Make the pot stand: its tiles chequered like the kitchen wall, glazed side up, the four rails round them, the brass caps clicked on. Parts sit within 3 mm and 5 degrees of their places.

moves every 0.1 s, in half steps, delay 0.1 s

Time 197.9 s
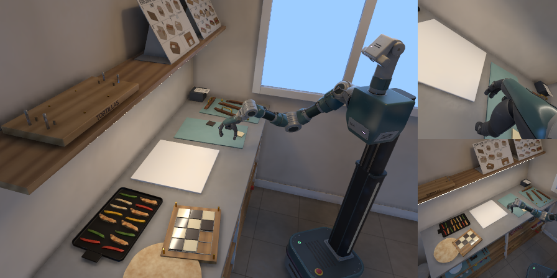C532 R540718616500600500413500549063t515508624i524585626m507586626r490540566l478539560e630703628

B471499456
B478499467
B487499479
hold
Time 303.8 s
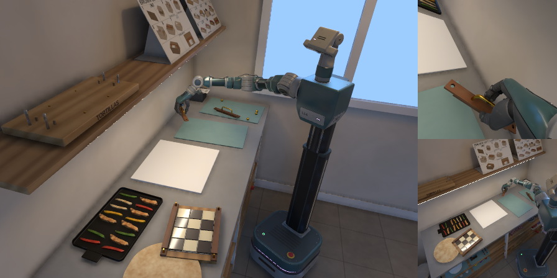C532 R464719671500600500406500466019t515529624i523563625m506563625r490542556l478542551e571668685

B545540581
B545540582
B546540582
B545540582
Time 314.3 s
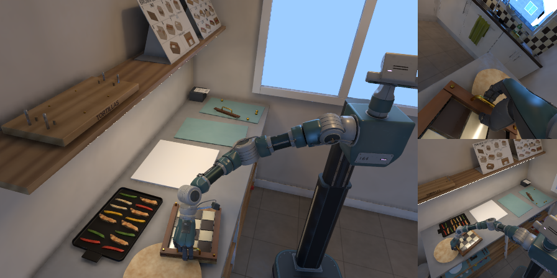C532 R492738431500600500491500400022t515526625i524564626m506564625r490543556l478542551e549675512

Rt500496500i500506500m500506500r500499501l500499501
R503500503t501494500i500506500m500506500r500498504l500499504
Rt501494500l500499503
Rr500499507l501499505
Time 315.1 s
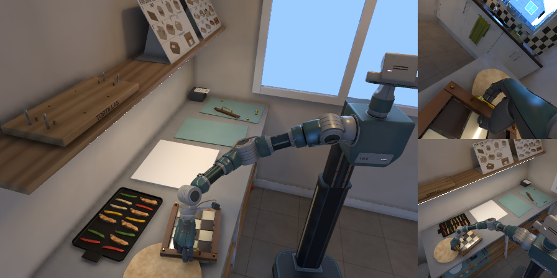C532 R492738431500600500491500400037t515519624i524571626m506571625r490541565l479539558e549675512

R505440507500498500500t500503500e490472512
R505432526500488500500e492472520
R507434548500474500500
R511454569500468500500
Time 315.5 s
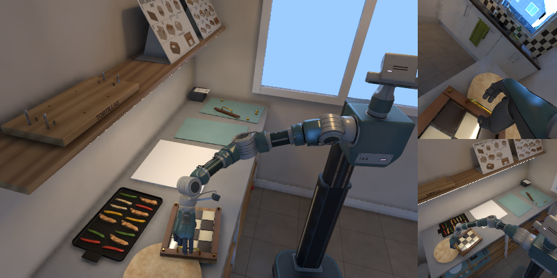C532 R492726433500600500494500400036t515521624i524572626m506572625r490540566l478539559e547670516

R514474578500470500500
R512486572500480500500
R510490560500490500500
R508494540
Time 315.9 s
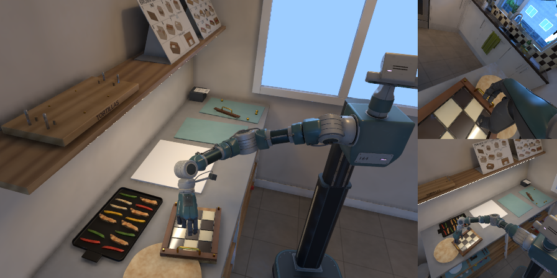C532 R494719448499600500514500401035t515522624i524572626m506572625r490540566l478539559e550671524

R506496523
R504498511
R503498503
hold
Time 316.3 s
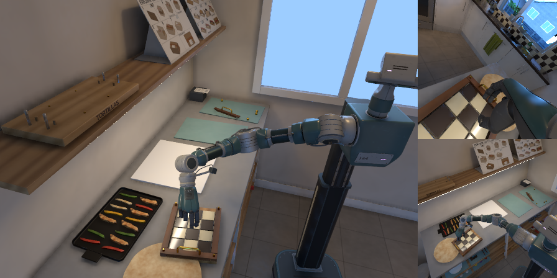C532 R494718454500600500516500401035t515522624i524572626m506572625r490540566l478539559e552673528

hold
hold
hold
R504500499
hold
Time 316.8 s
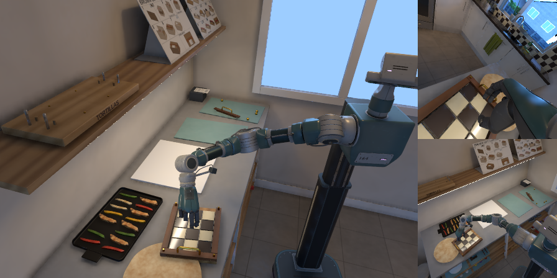C532 R494718453500600500516500401035t515522624i524572626m506572625r490540566l478539559e552673528

hold
hold
B499499498
B496497492
B491494483
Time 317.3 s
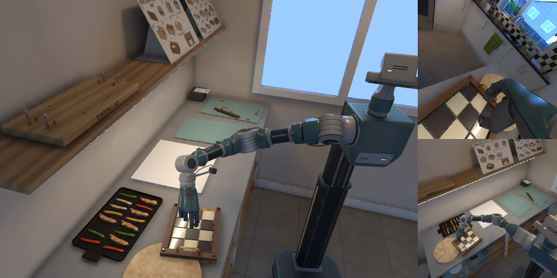C532 R494719454500600500515500401035t515522624i524572626m506572625r490540566l478539559e551673528

B485490473
B480486463
B476483454
B472481447
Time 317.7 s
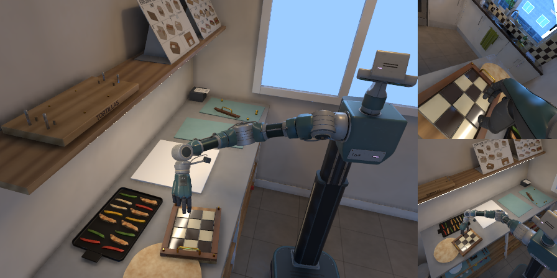C532 R485719477500600500506500400035t515522624i524572626m506572625r490540566l478539559e549673542

B467479440
B464477434
B461475428
B459474424
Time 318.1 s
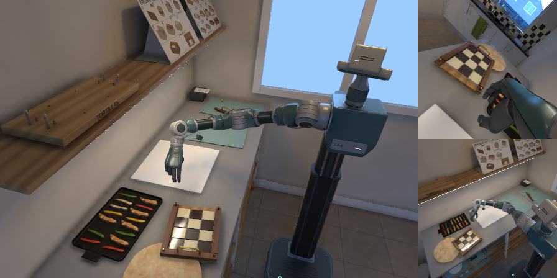C532 R473719526500600500488500401035t515522624i524572626m506572625r490540566l478539559e548673577

B457473420
B456472418
R504496500500500500500 B455472417
R504498500 B455472418
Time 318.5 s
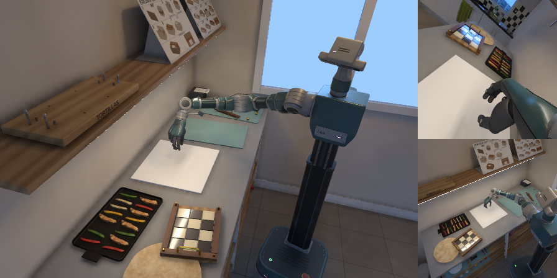C532 R471719592500600500465500406035t515522624i524572626m506572625r490540566l478539559e556673623

B456473419
B457473422
B460475426
B462476431
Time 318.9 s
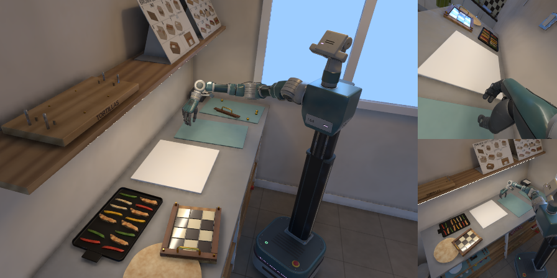C532 R482719649500600500446500416035t515522624i524572626m506572625r490540566l478539559e575673666

B466478436
B469480442
B474482450
B478485459
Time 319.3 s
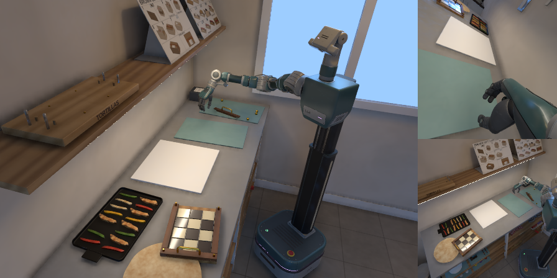C532 R506719703500600500429500429035t515522624i524572626m506572625r490540566l478539559e597673697

B483488468
B488491477
B493495486
hold
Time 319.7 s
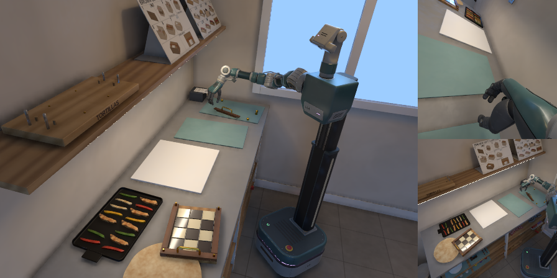C532 R519718724500600500423500436035t515522624i524572626m506572625r490540566l478539559e612673712

hold
hold
hold
hold
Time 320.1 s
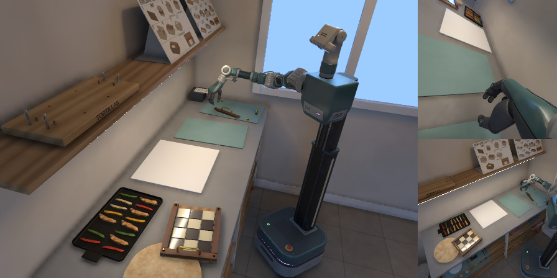C532 R520718724500600500423500436035t515522624i524572626m506572625r490540566l478539559e613673713

hold
hold
hold
hold
R511502502
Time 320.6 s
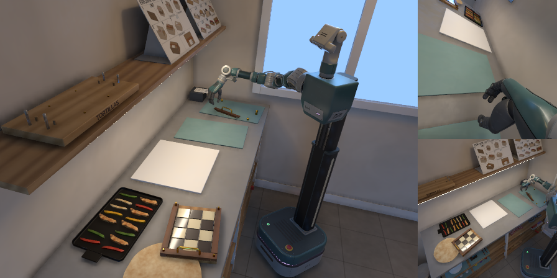C532 R520719724500600500423500436035t515522624i524572626m506572625r490540566l478539559e613673713

R522506507
R536512512500494500500
R546518515500486500500
R552520519500480500500
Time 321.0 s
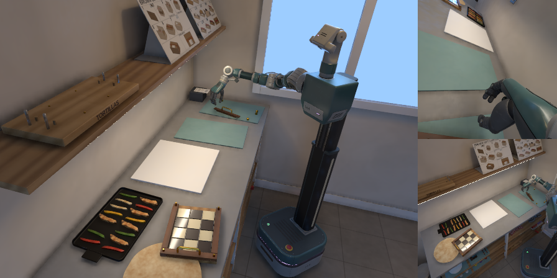C532 R525721727500600500425500434035t515522624i524572626m506572625r490540566l478539559e616674713

R552520519500478500500
R549518516500480500500
R542516514500482500500
R535514513500486500500
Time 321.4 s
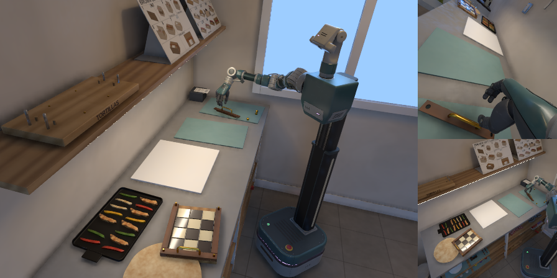C532 R535725731500600500436500423035t515522624i524572626m506572625r490540566l478539559e620676713

R529510509500490500500
R521508505
R516506503
R511504502
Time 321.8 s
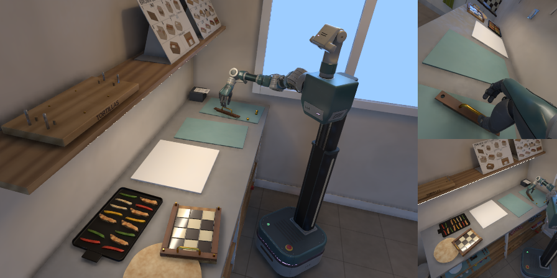C532 R540727733499600500440499420035t515522624i524572626m506572625r490540566l478539559e622677713

R508500499
R504500499
hold
R501498497
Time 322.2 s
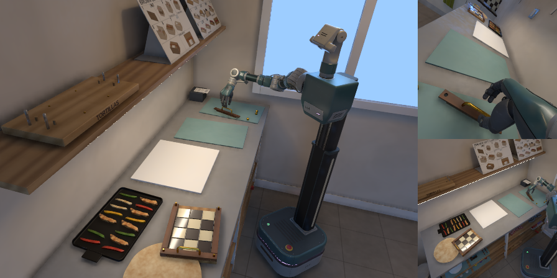C532 R542728734500600500440500420035t515522624i524572626m506572625r490540566l478539559e623677713

R501498497
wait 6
R500498496
hold
hold
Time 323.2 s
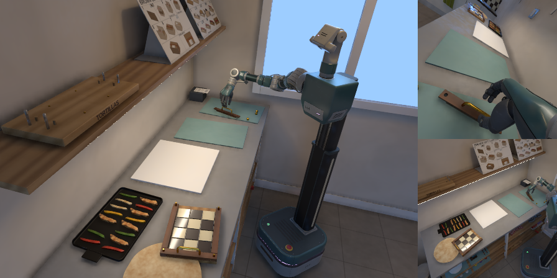C532 R542728734500600500440500420035t515522624i524572626m506572625r490540566l478539559e623677713

hold
R501508497
R501518497
R502530499e489500498
R502538499502498499500
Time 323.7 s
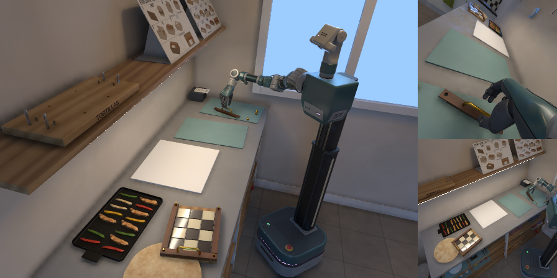C532 R542730734500600500440499420035t515522624i524572626m506572625r490540566l478539559e622678712

R504540499
R503536497
R503530497
R501524497
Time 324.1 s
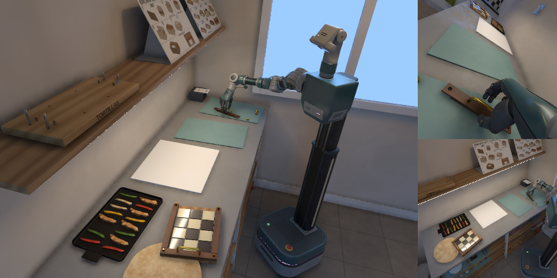C532 R542738734500600500441500419035t515522624i524572626m506572625r490540566l478539559e621679711

R501516497
R501508497
R501502497
Rr500500501
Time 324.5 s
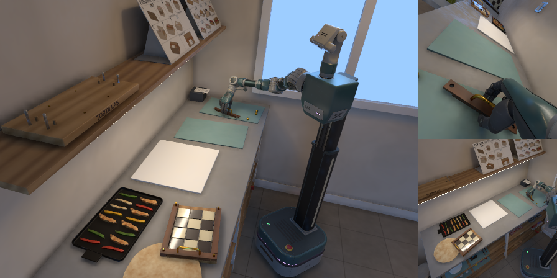C532 R542742734500600500441500419035t515522624i524572626m506572625r490540566l478539559e620681710

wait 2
Rt500505500i500494500m500495500
hold
Ri500494500m500495500
Rt500504500i500494500m500495500
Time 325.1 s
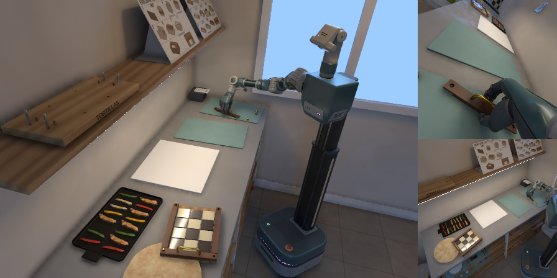C532 R542742734500600500441500419026t515526624i524566626m506568625r490540566l478539559e620681710

Rt500504500i500494500m500495500
Rt500501500i499499500m500495500
Rt500501499i499497499m500499499
Rt501510498i499493498m500496498r500500499l501500499
Rt501519495i499489497m500492497r500500497l501500497
Rt502524493i498488496m500490496
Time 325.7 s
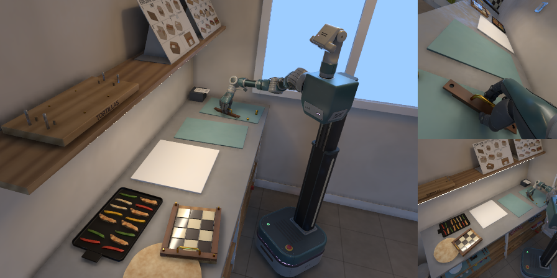C532 R542742734500600500441500419021t515527624i524563626m506563625r490540566l479539559e620681710

R504492499i498488496r500500497l501500497
R506482500t502523492i498487495m499489495r500500497
R510464503500504500500r500500497l500500498
R515448505500512500500i497487496r500500497l500500498
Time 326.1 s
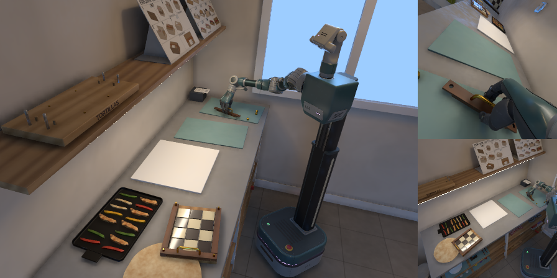C532 R542741735500600500441500419019t515529624i524562626m506563625r490540562l479539555e621680711

R520438508500522500500
R521434509500528500500r500501497l500501498
R519434510500528500500
R516442509500522500500
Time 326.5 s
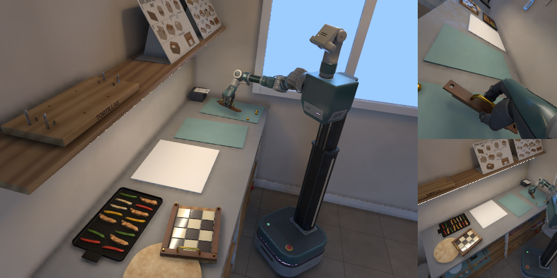C532 R545730736500600500432500427019t515529624i523562626m506563625r491540559l479540553e629678712

R513456506500512500500r499501499l500501499
R507472502
R504484500
R501492497500500500500r500501499
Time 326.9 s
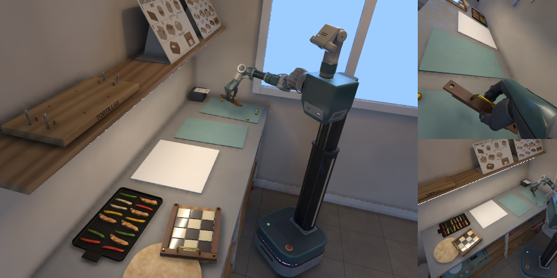C532 R549719739500600500423500436019t515529624i523562626m506563625r490542557l478541551e634677713

hold
hold
hold
R499498498 B501501502
B505503509
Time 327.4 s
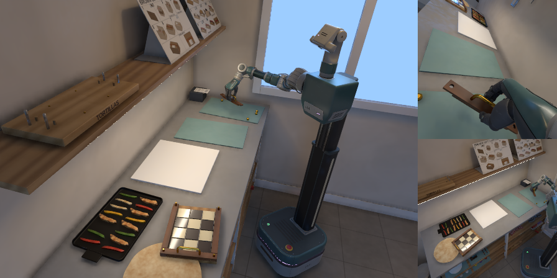C532 R549718739500600500423500436019t515529624i523562626m506563625r490542556l478541551e634676713

B510507518
B515512528
B519516538
B523519547
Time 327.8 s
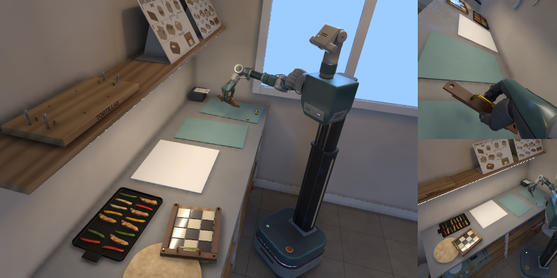C532 R541718730500600500426500433019t515529624i523562626m506563625r490542556l478541551e627676708

B527522554
B531525561
B534528567
B536530573
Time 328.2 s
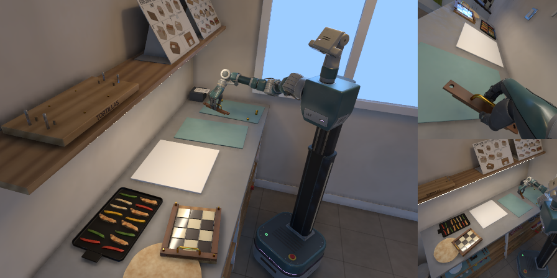C532 R521718701500600500436500424019t515529624i523562626m506563625r490542556l478541551e607676687

B537532577
B538534580
B540535581
B540535582
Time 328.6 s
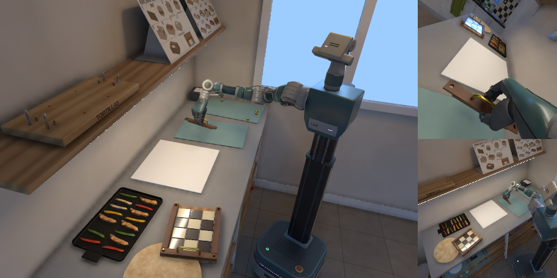C532 R494718641500600500457500410019t515529624i523562626m506563625r490542556l478541551e583676653

B540535581
B539534580
B538532577
B536530574
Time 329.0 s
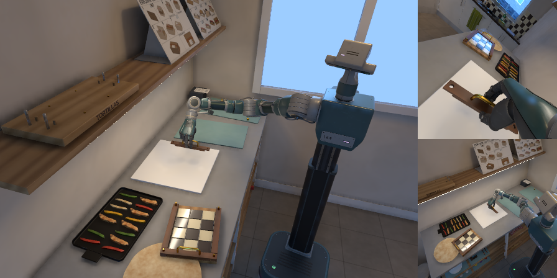C532 R484718585500600500477500403019t515529624i523562626m506563625r490542556l478541551e567676611

B533528568
B531526562
B527523555
B524520548
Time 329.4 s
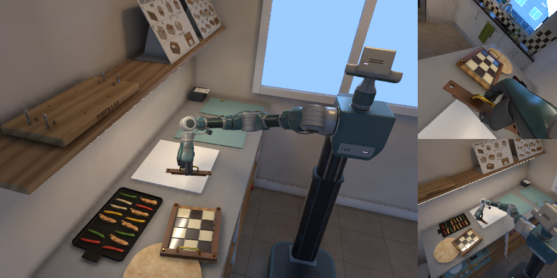C532 R487718523500600500500500400019t515529624i523562626m506563625r490542556l478541551e561676573

B520516539
B515512530
B510507521
B505504511
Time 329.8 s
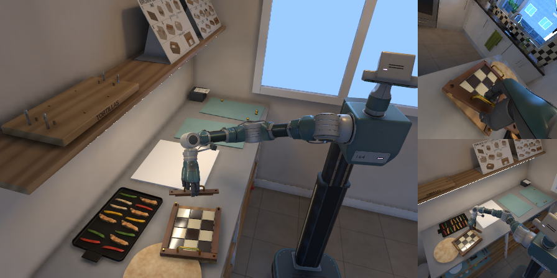C532 R495718492500600500513500401019t515529624i523562626m506563625r490542556l478541551e562676551

hold
hold
hold
hold
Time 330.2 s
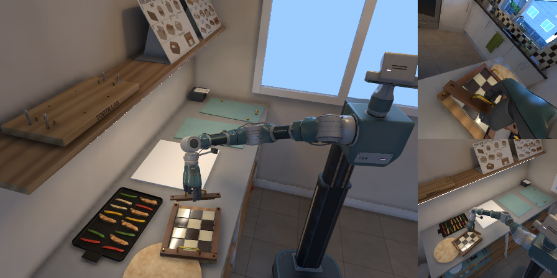C532 R496718488500600500514500401019t515529624i523562626m506563625r490542556l478541551e562676547

hold
R504506500500504500500t502523492m500490496r500501500
R507514506501508502500
R508522510499514503500
